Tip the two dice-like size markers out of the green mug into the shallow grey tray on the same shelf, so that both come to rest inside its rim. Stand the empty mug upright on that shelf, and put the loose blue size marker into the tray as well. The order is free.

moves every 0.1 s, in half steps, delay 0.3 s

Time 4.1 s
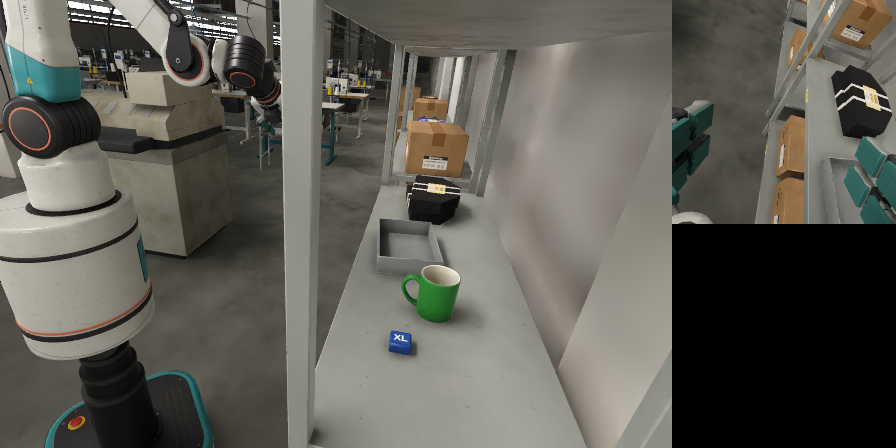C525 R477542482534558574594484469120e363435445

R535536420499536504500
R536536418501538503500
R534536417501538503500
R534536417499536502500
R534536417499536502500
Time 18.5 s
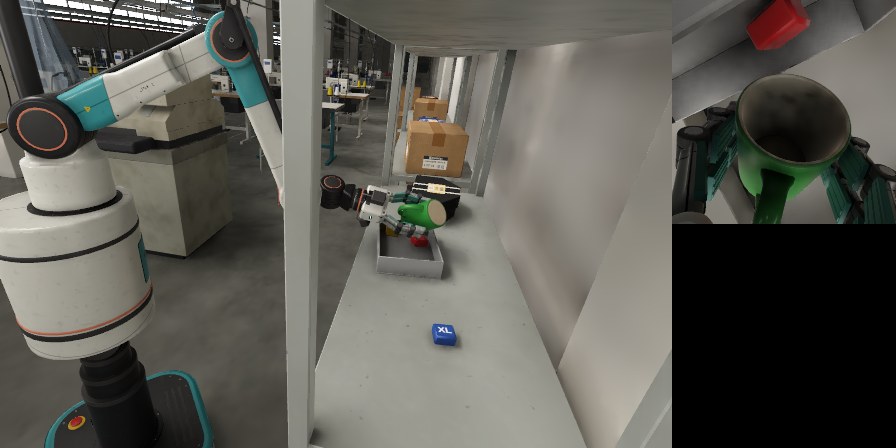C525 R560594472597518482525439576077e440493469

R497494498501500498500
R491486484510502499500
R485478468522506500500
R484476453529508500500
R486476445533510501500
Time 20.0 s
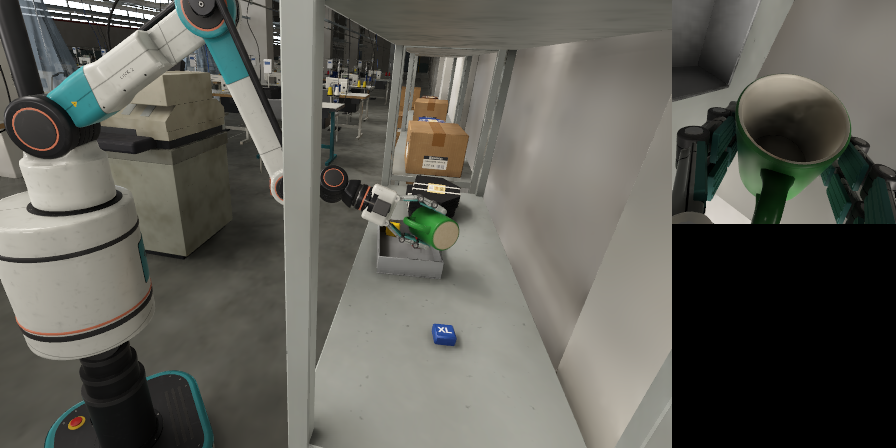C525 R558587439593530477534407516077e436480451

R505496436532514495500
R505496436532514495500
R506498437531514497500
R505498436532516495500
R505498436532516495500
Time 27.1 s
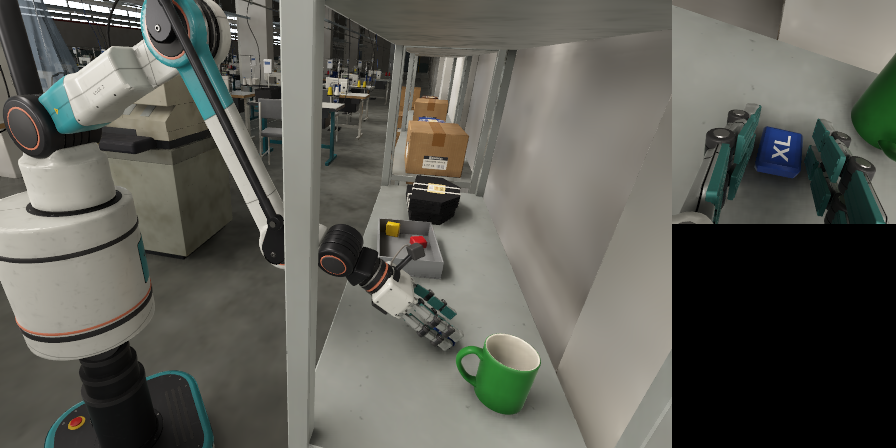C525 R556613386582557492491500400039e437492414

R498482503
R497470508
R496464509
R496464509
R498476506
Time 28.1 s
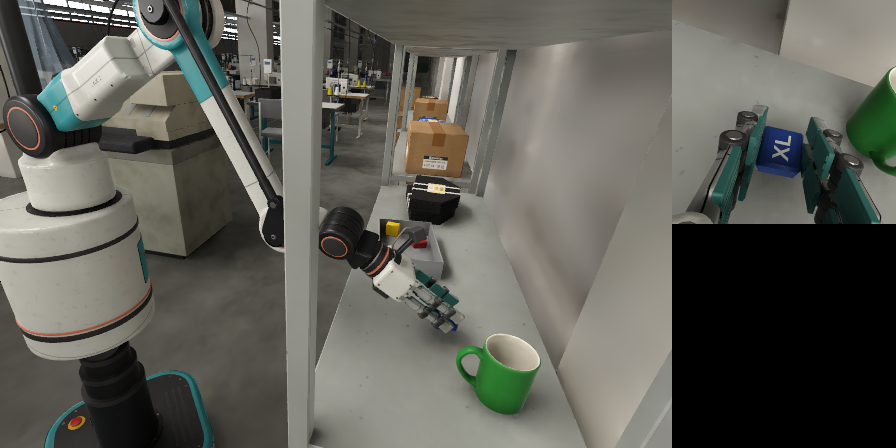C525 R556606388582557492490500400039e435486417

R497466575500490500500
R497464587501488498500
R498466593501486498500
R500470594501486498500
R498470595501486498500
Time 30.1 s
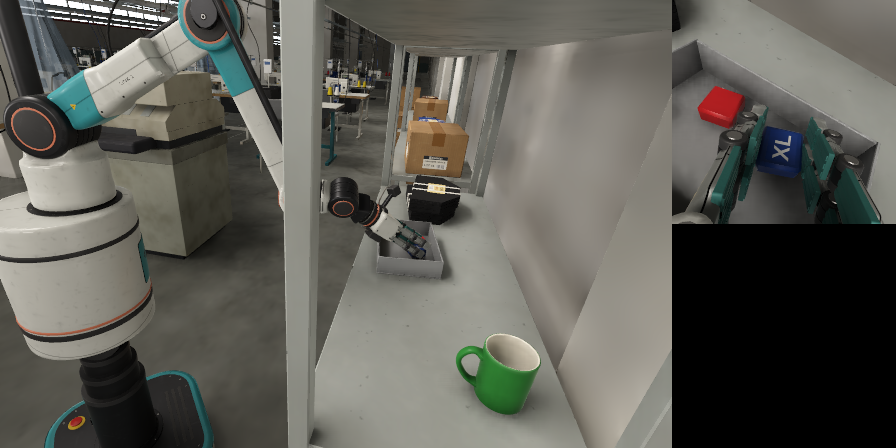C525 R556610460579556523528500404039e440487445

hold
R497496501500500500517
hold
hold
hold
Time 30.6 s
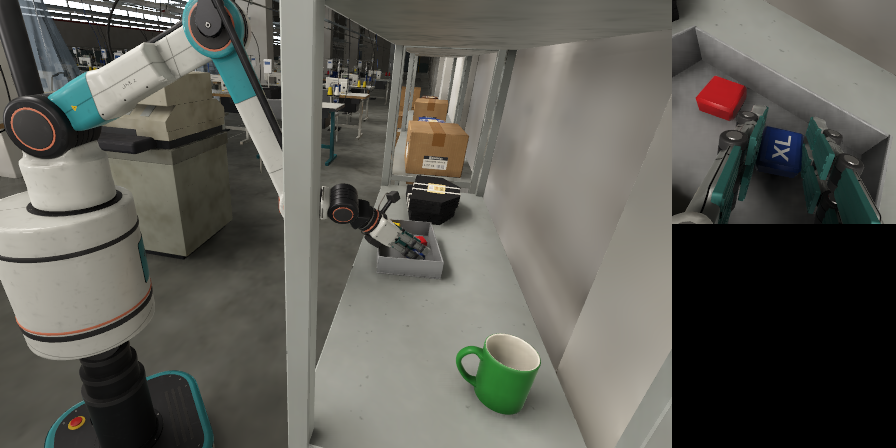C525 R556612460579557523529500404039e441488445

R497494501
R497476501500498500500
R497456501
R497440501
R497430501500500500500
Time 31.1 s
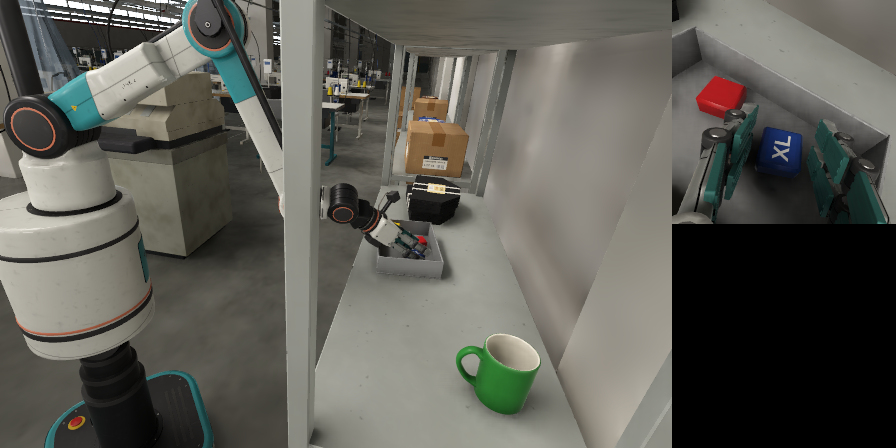C525 R556611460579557524529500404056e441488445

R494418498
R492410497500500500540
R489410498501500498540
R487418498501500498540
R487432498501500498540
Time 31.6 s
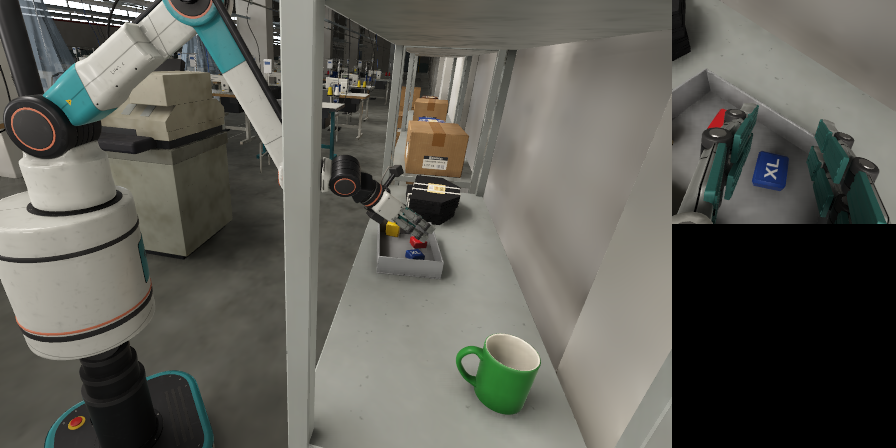C525 R555590459578558524529500404056e430472445

R488448499499500497536
R493470500
hold
hold
hold
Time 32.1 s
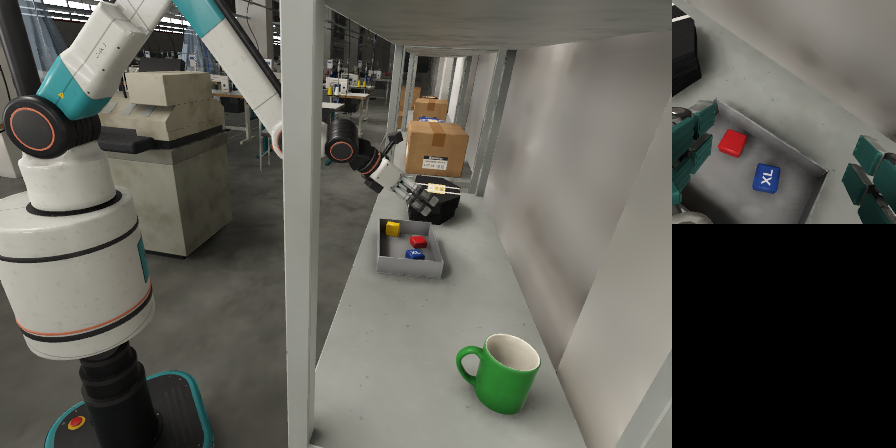C525 R553575459578557524530500404120e420461445

hold
hold
hold
hold
hold
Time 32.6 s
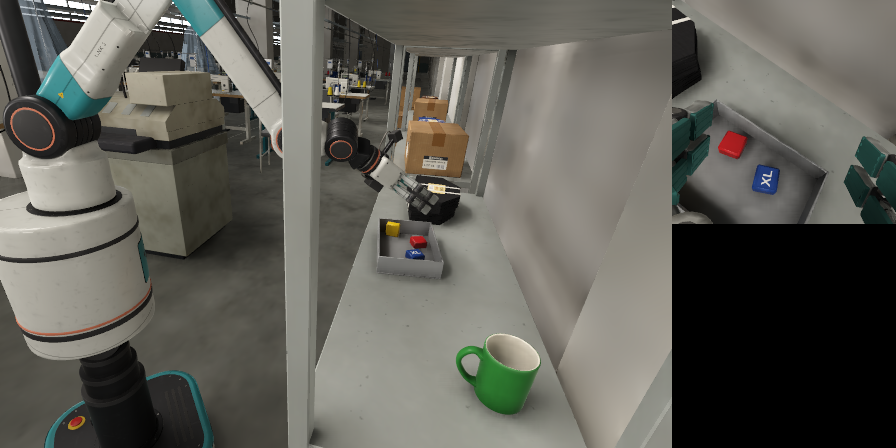C525 R553575459579557524530500404120e420461445

hold
hold
hold
hold
hold
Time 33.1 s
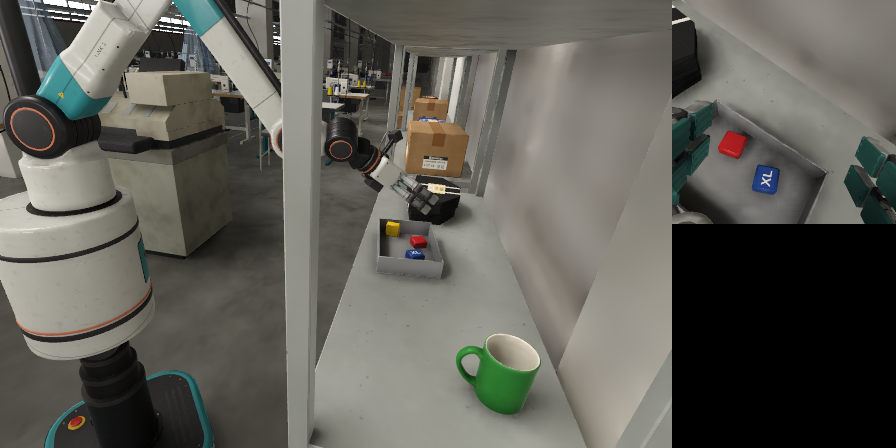C525 R553575459579557524530500404120e420461445

done
